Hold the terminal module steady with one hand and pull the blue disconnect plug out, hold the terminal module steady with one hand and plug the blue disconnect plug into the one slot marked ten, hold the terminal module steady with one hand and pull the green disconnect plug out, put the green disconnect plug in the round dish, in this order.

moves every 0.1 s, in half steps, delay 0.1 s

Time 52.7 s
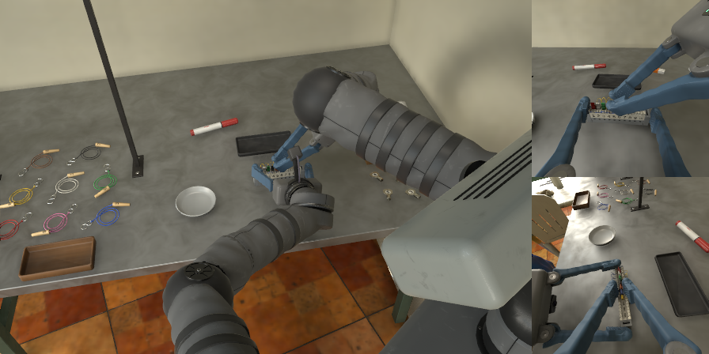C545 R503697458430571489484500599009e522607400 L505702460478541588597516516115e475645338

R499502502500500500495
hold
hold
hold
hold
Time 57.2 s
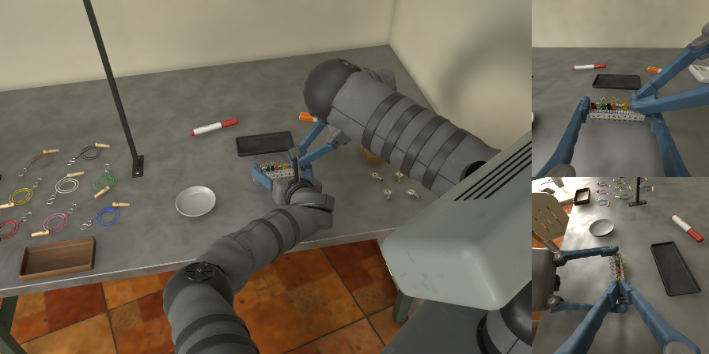C545 R513697460430571489484499599001e526607404 L505702460478541588597516516115e475645338

R500502500498500499503
R500500500
hold
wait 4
R488488499
R477476497e487490485
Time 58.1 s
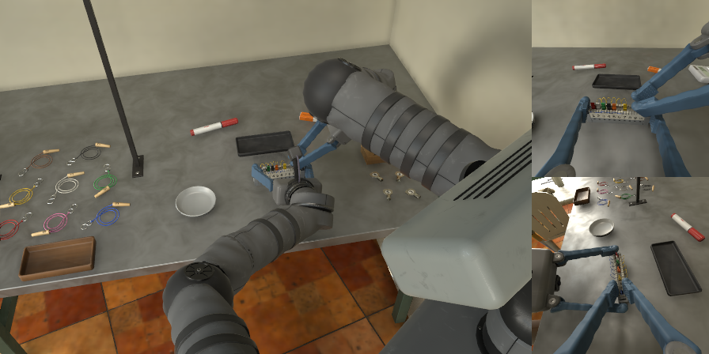C545 R513697460430571489484500599008e526607404 L505702460478542588597516516115e475645338

R456470494
R443474492
R430484489
R427494489
R436504491
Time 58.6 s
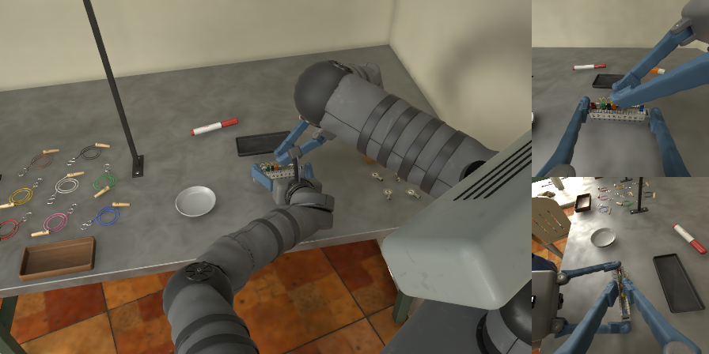C545 R503693459431571488484500599008e523604399 L505702460478541588597516516115e475645338

R452512493
R472518496
R488520499
R496520499
R500516500
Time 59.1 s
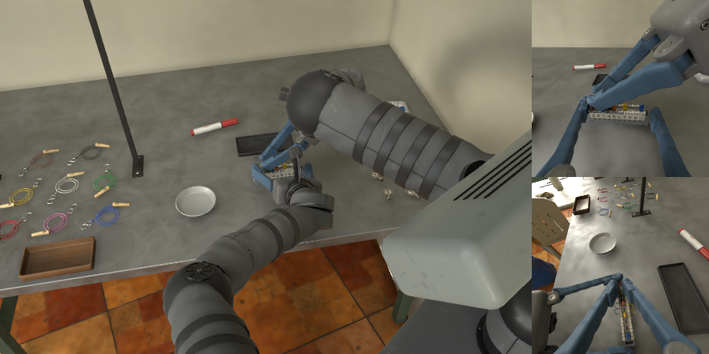C545 R495695457431571488484500599008e520606396 L505702460478541588597516516115e475645338

R500512500
R500508500
hold
hold
R499502502
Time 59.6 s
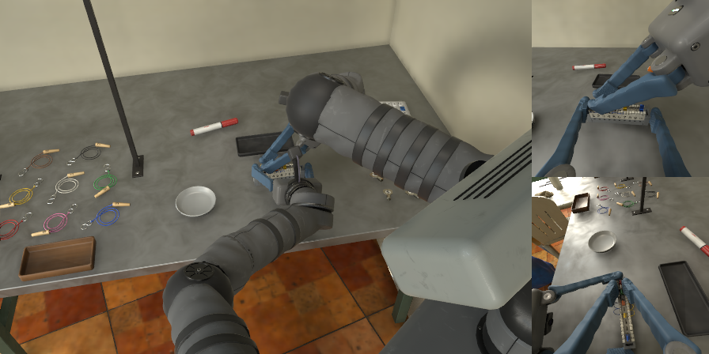C545 R495697457430571489484500599008e519608396 L505702460478541588597516516115e475645338

hold
hold
hold
hold
hold
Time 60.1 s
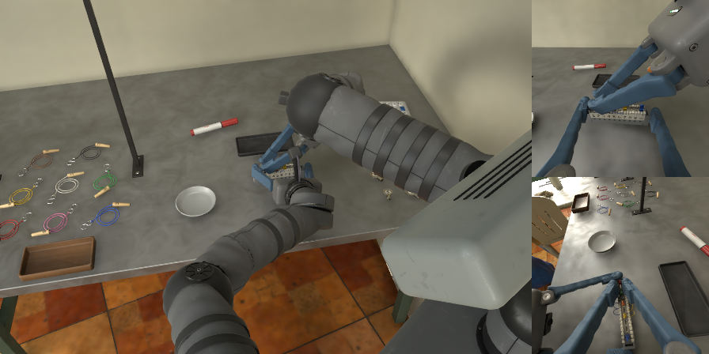C545 R495697457430571489484500599008e520608396 L505702460478541588597516516115e475645338

R500500500500500500495
hold
hold
hold
hold
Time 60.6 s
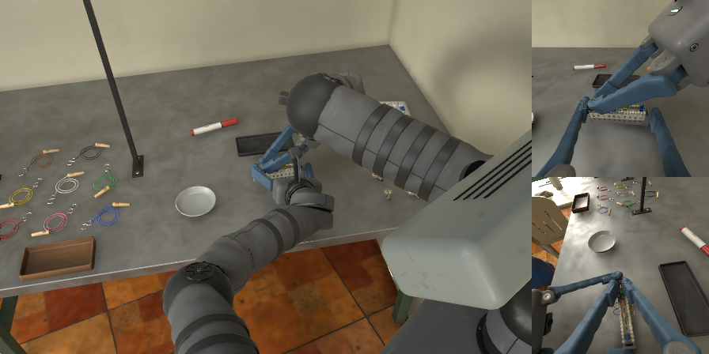C545 R495697457430571489484500599002e519608396 L505702460478541588597516516115e475645338

hold
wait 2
R502496501
R502490501
R502482501
R500474500
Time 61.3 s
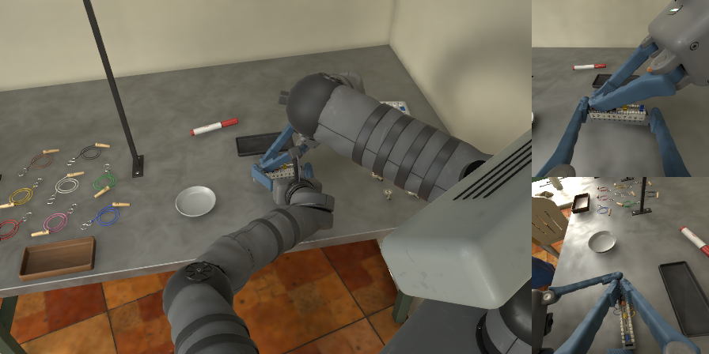C545 R495697457430571489484500599001e520608396 L505702460478541588597516516115e475645338

R500466500
R500462500
R500464500
R500464500
R500474500
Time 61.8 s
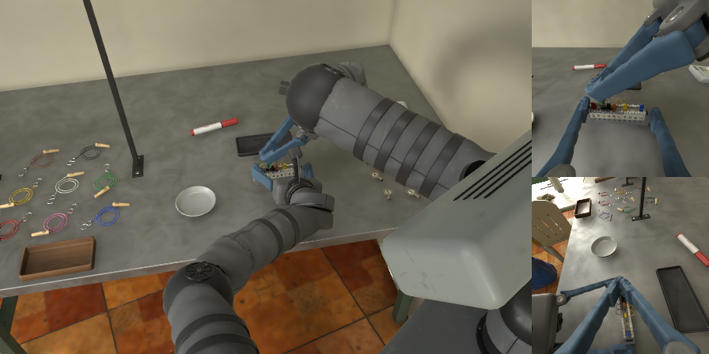C545 R495690457430571489484500599001e519603395 L505702460478542588597516516115e475645338

R499482502
hold
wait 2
R500500500
hold
hold
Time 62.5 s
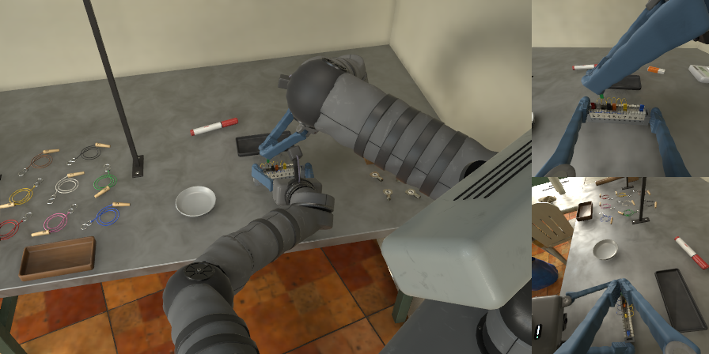C545 R495687457430571489484500599001e520600395 L505702460478541588597516516115e475645338

L500504500
L500502500500500497510
L500500500
hold
hold
L500500500500500500500
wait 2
L500500500
hold
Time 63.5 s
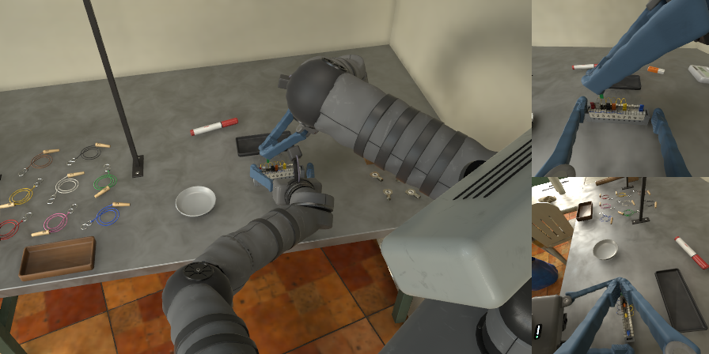C545 R495687457430571489484500599001e520600394 L505702460479542588597516516124e475645338

hold
R476492489501494498500 L501492473497500498500
R449484478502488494500 L500482444492500494500
R415482462504480488500 L491468410489502491500
R396486455505478484500 L482462393486502489500
R385496449505474484500 L467458383483502489500
R379506447507474485500 L455456382481502488500e390444440
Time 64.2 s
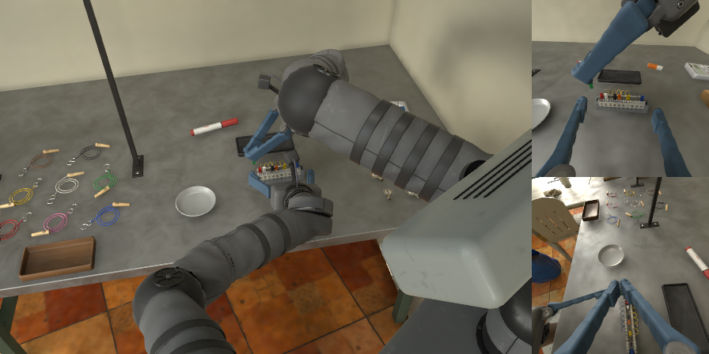C545 R485684453435574484475500597001e516600388 L504698448481547586598513515124e463642333

R379520447507474485500 L443456385481502488500
R384532448507474485500e482526474 L433458390481502488500
R400544456505476486500e489532489 L424458393481502488500
R421552464504480488500e494538501 L422460399481502488500
R450552476505484491500 L423464410483502487500
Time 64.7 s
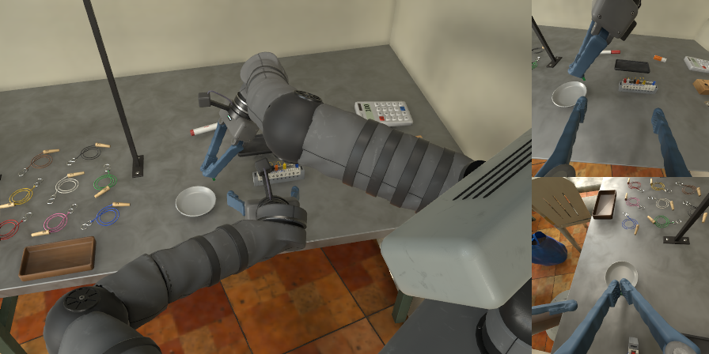C545 R461688442448582476458500591001e511605381 L493689425486558580599506512124e442631319

R473544486 L430468423484500488500
R488528496502494497500 L446476443487500490500
L461482459
R498506499 L477490477
hold
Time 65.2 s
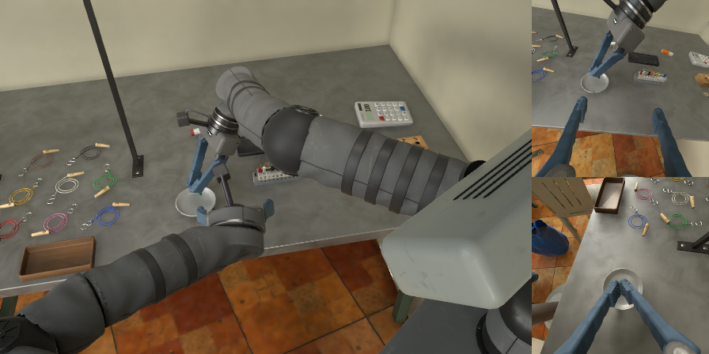C545 R455696439454585474451500587001e510612382 L481683411491566575599500511124e429621304

L495498496497500500500
hold
hold
hold
R499514502
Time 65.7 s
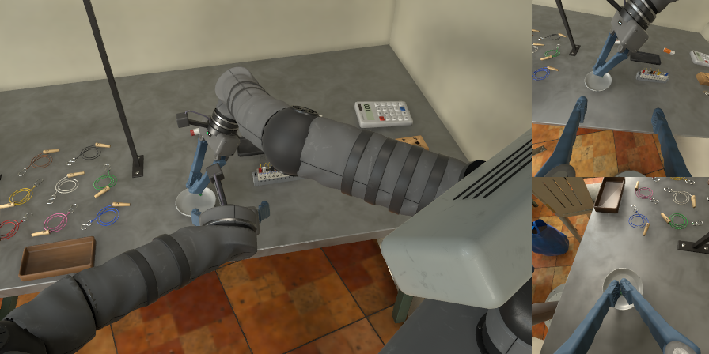C545 R455696439454585474451500587001e510612382 L479682409491567574599500511124e428620302

R495526504
R495532504
R498528503500500500518
R499518502
hold
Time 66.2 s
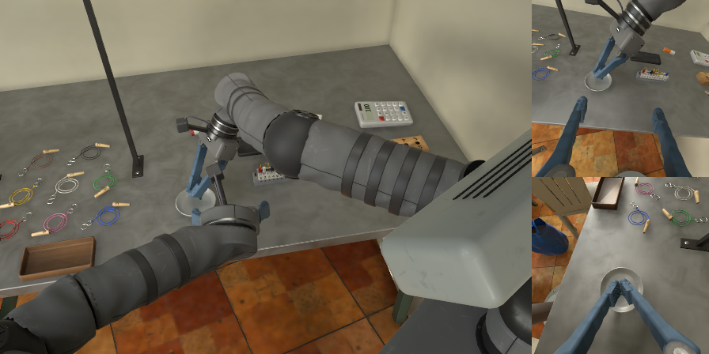C545 R454701439454585473451501587001e511615383 L479682409491567574599500511124e428620302

hold
hold
hold
hold
hold
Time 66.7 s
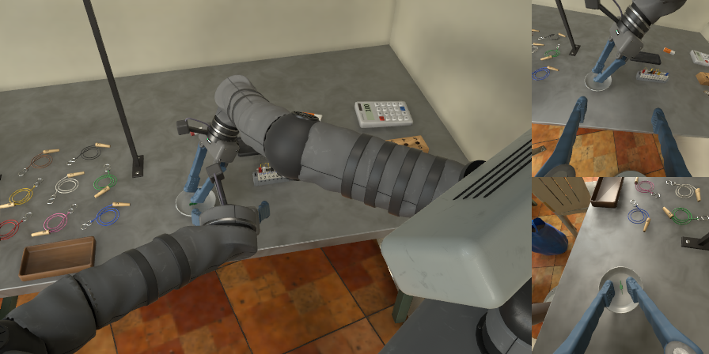C545 R454702439454585474451500587024e511616384 L479682409491567574599500511124e429620302

hold
R503472500500500500509
R506440502500500500523
R512404507
R517386511500500500528
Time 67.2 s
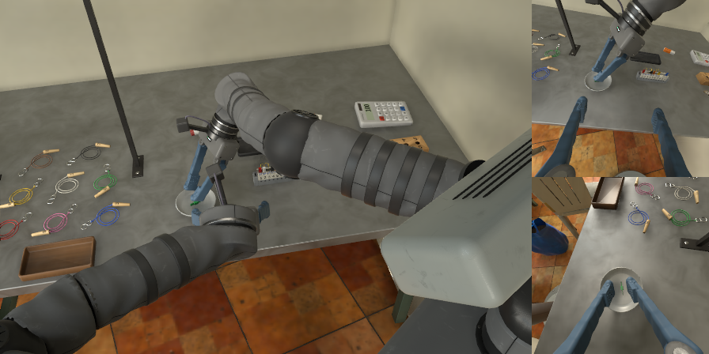C545 R454698439454585474451500587024e511614383 L479683409491567574599500511124e429620302

R523388513
R526400512
R521422512
R518444509
R511468506
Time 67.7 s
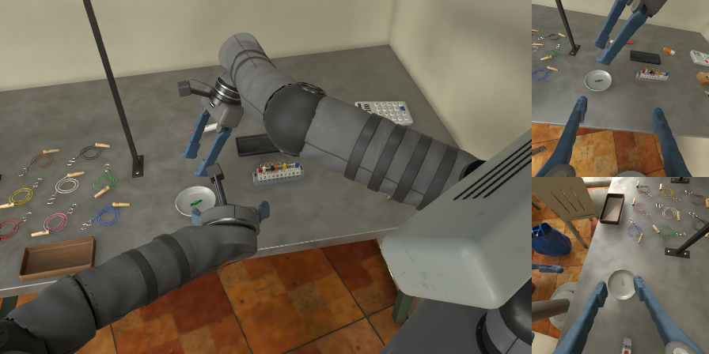C545 R458678442454585474451500587052e512601381 L479682409491567574599500511124e428620302

hold
hold
hold
hold
hold
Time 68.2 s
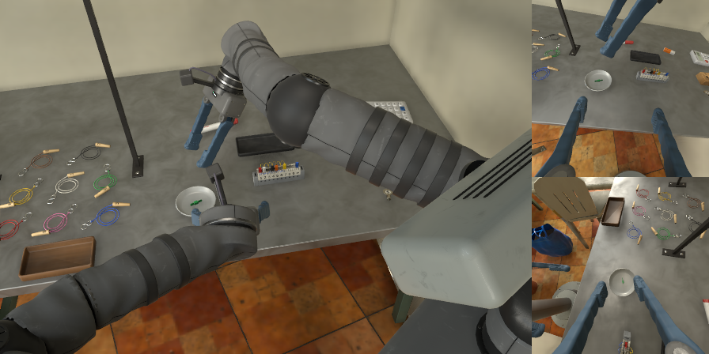C545 R460674443454585474451500587052e513598382 L479682409491567574599500511124e428620302

hold
hold
hold
hold
hold
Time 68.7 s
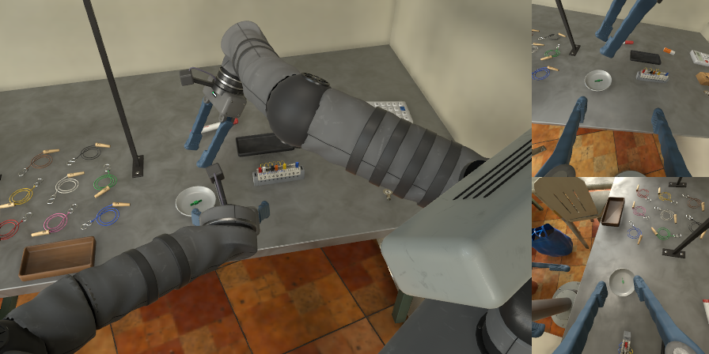C545 R460674443454585474451500587052e513598382 L479682409491567574599500511124e428620302

done
